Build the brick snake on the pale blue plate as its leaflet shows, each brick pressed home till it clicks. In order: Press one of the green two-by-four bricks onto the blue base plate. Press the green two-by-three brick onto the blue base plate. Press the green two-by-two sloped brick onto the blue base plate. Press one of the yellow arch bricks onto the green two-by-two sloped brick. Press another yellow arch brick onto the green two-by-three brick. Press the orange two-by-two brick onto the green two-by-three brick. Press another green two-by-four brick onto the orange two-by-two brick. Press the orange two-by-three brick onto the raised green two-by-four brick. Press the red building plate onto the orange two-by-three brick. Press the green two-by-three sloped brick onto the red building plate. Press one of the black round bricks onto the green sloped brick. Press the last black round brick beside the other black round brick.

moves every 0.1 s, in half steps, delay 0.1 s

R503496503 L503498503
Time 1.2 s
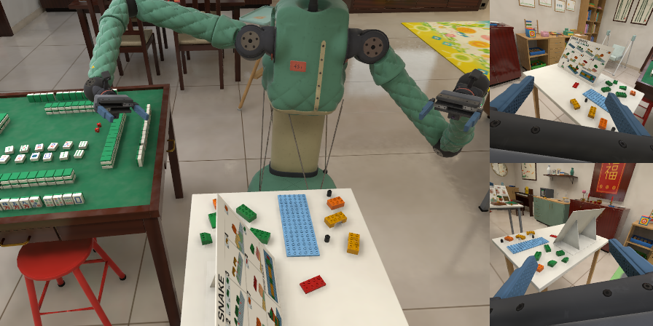C538 R416645489568507427433466434110e382600649 L642634466432515428429511569110e722724570

R501494502 L503496503
R501488502e496498493 L501490502e497492497
R503478503e496488493 L501482502e497484497
R503470503e496480493 L503472503e499474498
R503464503e496474493 L503466503e499468498
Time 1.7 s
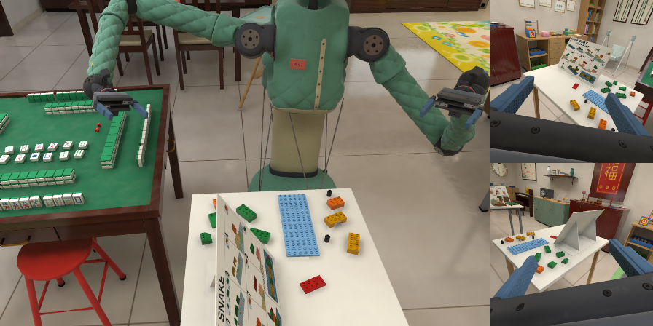C538 R416642489568507427433466434110e382598649 L642631466432515428429511569110e722722570

R501456502e496468493 L504456502e499460496
R501448502e498464494 L503450500e499456493
R503444503e498462494 L501448502e499452490
R503448503e498462494 L503452503e499454493
R504454502e496464493 L503454503e499458496
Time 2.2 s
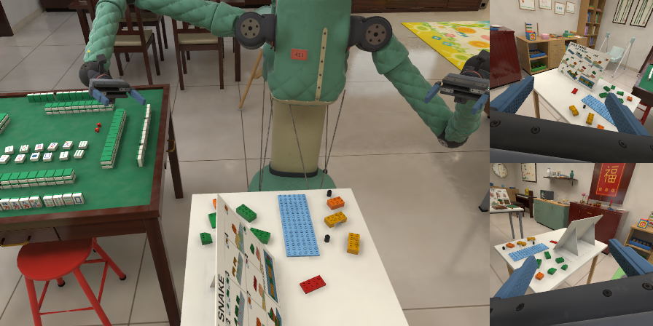C538 R416629489568507427433466434110e382587650 L642619466432516428429511569110e722711569

R504458502e495466491 L503458503e497460497
R501454502e496464493 L501456502e497458497
R501454502e496464493 L501456502e497458497
R503452503e496464493 L504454502e499456496
R503452503e498464494 L504454502e499456496
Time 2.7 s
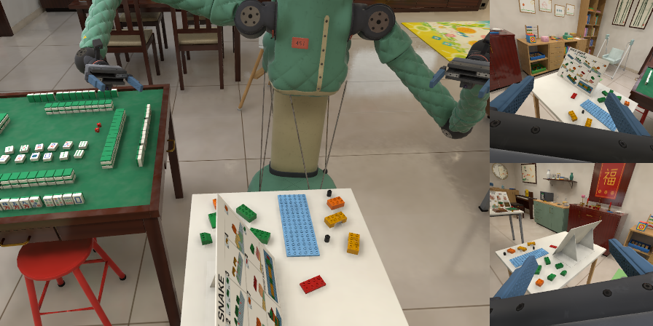C538 R416618489568507427433466434110e382575650 L642607466432515428429511569110e722699569

R503456503e496466493 L503458503e497460497
R503454503e496466493 L503456503e499458496
R503456503e496468493 L503458503e499460496
R503456503e496468493 L503458503e497460497
R503458503e495466491 L503458503e496460498
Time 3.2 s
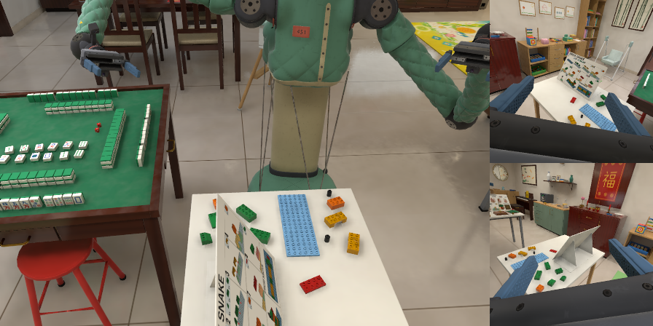C538 R416606489568507427433466434110e382564650 L642596466432515428429511569110e723688569

R503456503e497466490 L503456500e497458497
R501454502e497464490 L503454500e499456496
R503452500e498464491 L503456503e499458496
R504452502e496466493 L503456503e498458494
R504454505e496468493 L503456503e498460494
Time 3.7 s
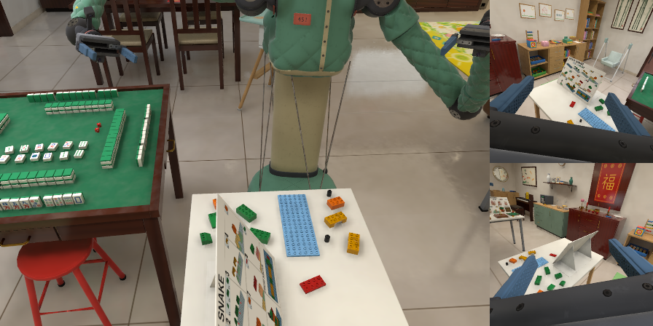C538 R416595489568507427433466434110e382552650 L642584466432515428429511569110e722677569

R503456503e496468493 L503458503e497460497
R503456503e495466491 L503458503e497460497
R503458503e495468491 L504458502e497460497
R503456503e495466491 L504456502e499458496
R503454503e497466490 L503456503e497458497
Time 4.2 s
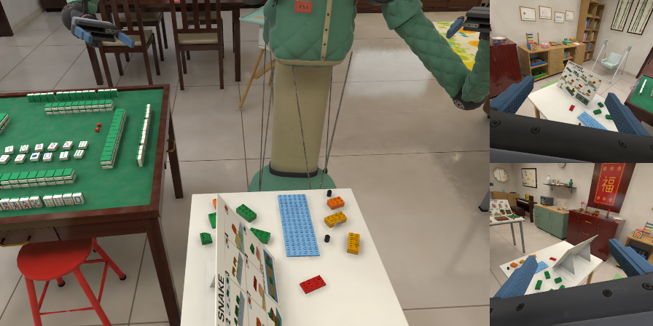C538 R416584489568507427433466434110e382541650 L642573466432515428429511569110e722665569

R503454503e495464491 L503456503e497458497
R503456503e495466491 L503458503e496460498
R503462503e495470488 L503466503e494464502
R503472503e495478488 L503474503e494472502
R503482503e497490490 L504482502e496482498
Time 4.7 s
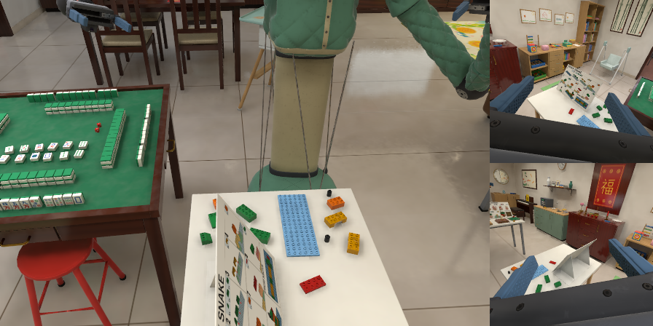C538 R416573489568507427433466434110e382530650 L642563466432515428429511569110e722654570

R504490502 L504490502e499492496
hold
hold
hold
R529502494499500496496
R556512482499498493489
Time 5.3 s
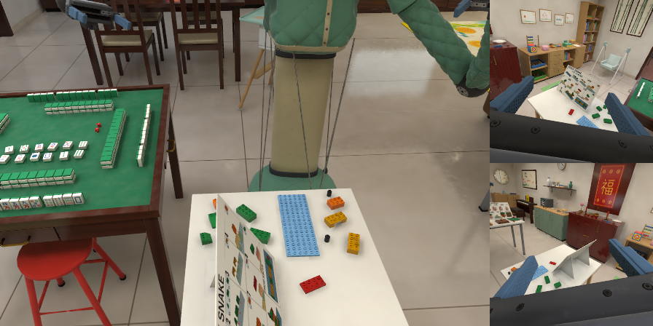C538 R416572489568507427433466434110e382527649 L642562466432515428429511569110e722652570

R579520473497494487500
R592524467495492481483
R601526465495492478500 L501498502
R601524465496492480493
R602524467499492480500
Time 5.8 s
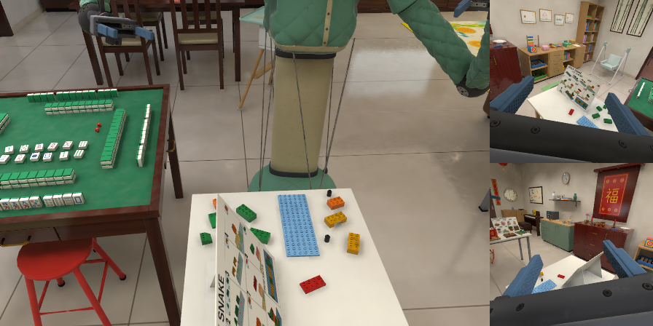C538 R436579481572495430432473432093e377547640 L642562465432516428429511569110e722652570

R601526468500492482493
R605528467502494483500
R603528464503494487493
R601530465504494489500
R600530466505496491495
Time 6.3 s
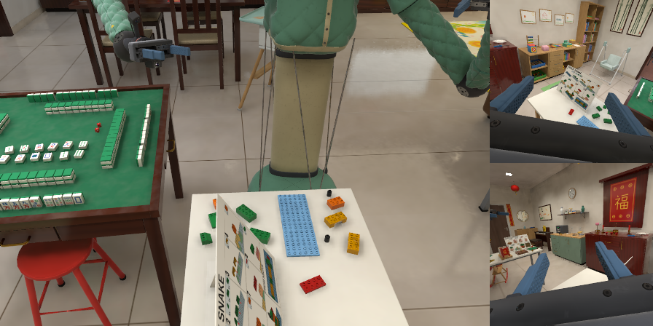C538 R464587470575484435433485427072e376577622 L642562466432515428429511569110e722652570

R594532469508496494500
R589534470510496497495
R583540472512498498500
R575548474513500500496
R563566479515502506500e521528441
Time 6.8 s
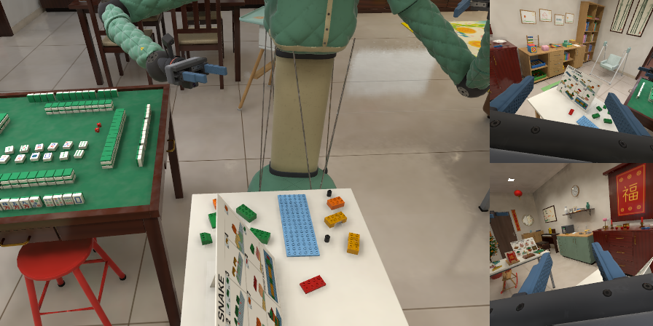C538 R488597460576484437435495424062e382599604 L642562466432515428429511569110e722652570

R551578483518502509500e516512447
R541584487519504510500e514506454
R532588489520504512497
R526592491520504512500
R520590493519504513500
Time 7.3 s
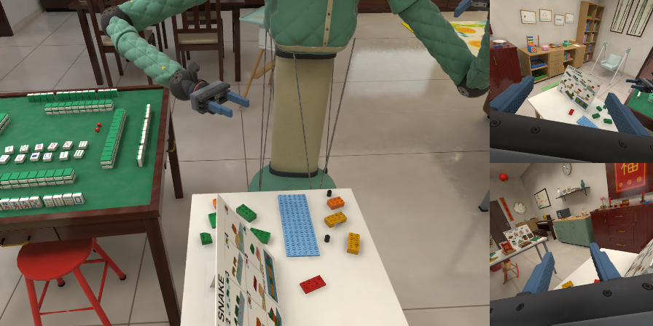C538 R502619455575500434434503425055e386604593 L642562466432515428429511569110e722652570

R517592496518504516500
R513586497520504517500
R510586499520504517500
R508584501517504517500
R508584501517504517500
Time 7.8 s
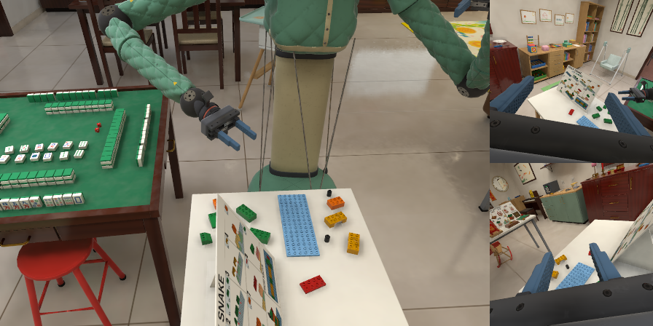C538 R506644453571522433430506429055e388599583 L642562466432515428429511569110e722652570

R507580499517504517497
R503582500515502518500
R504580502515500518500
R503578503515500518500e524472435
R503578503514502520500
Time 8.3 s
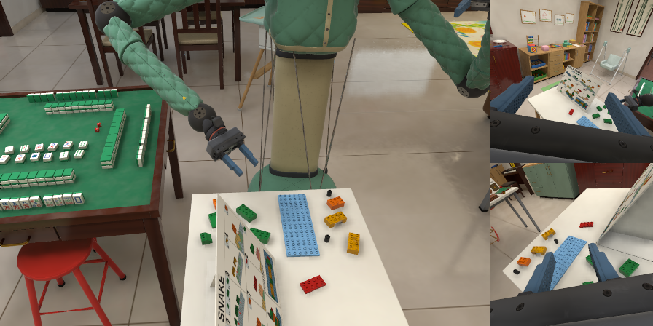C538 R507667452564542436428505431052e391593570 L642562466432515428429511569110e722652570

R501574504514500520500
R501570504514498520500
R500566503513498518500
R500566503511500517500
R501558504507500512500
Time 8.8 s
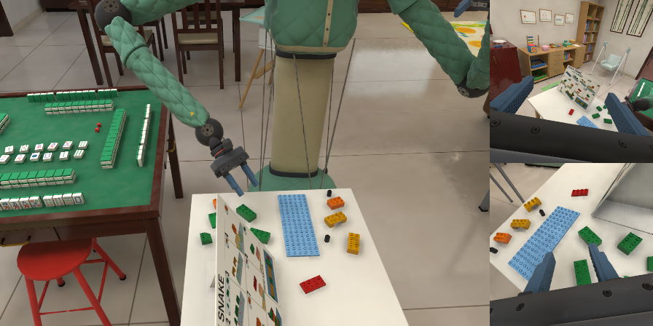C538 R507688453556560442427501431052e398587556 L642562466432515428429511569110e722652570

R498550504
R500528503
hold
hold
hold
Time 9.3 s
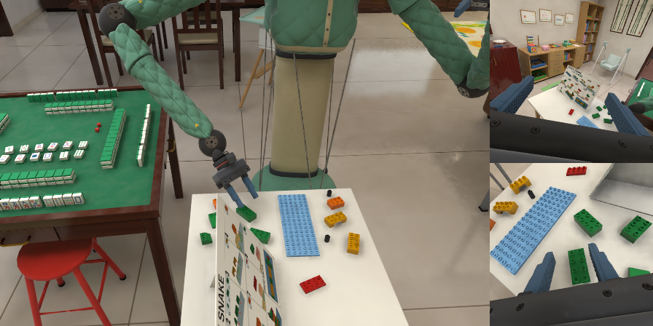C538 R507699453553564444427500431052e401590552 L642562466432515428429511569110e722652570

hold
hold
R500496503
R501494504
hold
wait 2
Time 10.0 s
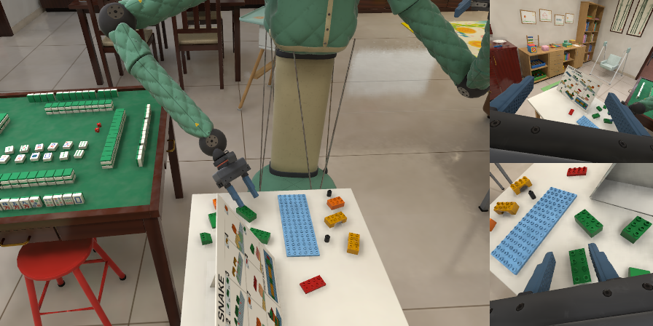C538 R508698453552565444427500431052e401589552 L642562466432515428429511569110e722652570

R496522498
R496546495499500498492
R496554498
R497548500500502500500
R498528501
